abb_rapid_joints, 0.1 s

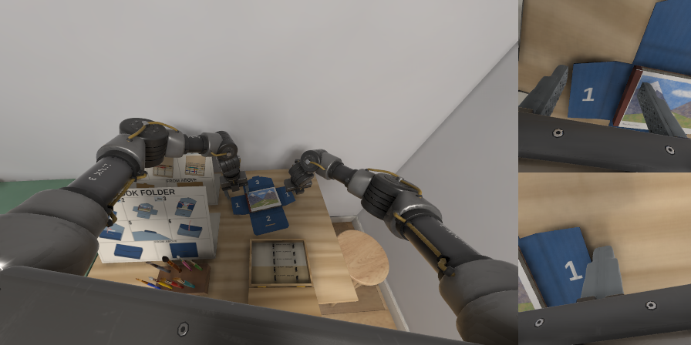R joints 62 8 -81 59 -64 -40 -70, 628 -98 805, 32 -4 -95, 29 -95 14, 0. L joints 79 18 -112 72 -59 3 -13, 558 168 818, -5 -9 -99, 37 -93 7, 80. Torso joints 811. Base. Camera 127 9 1503, 64 9 -76, 13 -99 0
T_ROB_R: MoveAbsJ [62.3,8.1,-81.1,58.7,-64.2,-39.8,-70.2], vmax, fine, tool0;
T_ROB_R: g_MoveTo 0.0;
T_ROB_L: MoveAbsJ [78.7,17.7,-112.5,71.5,-59.2,2.9,-12.8], vmax, fine, tool0;
T_ROB_L: g_MoveTo 80.2;
Set_torso [811.1];
Set_base [0.0,0.0,0.0];

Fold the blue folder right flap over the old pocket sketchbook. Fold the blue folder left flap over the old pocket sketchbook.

T_ROB_R: MoveAbsJ [61.6,7.5,-81.8,57.5,-62.2,-39.6,-71.3], vmax, fine, tool0;
T_ROB_L: MoveAbsJ [76.4,17.8,-112.6,69.6,-56.3,2.5,-14.8], vmax, fine, tool0;
